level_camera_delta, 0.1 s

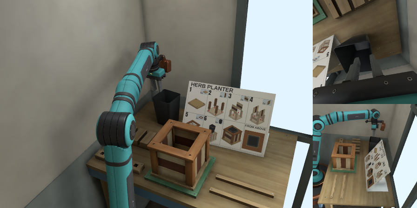R -51 738 1302, 11 99 4, -79 7 61, 26. Camera 958, -4 54 84, 100 8 0

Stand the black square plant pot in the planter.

R498509530501500500500
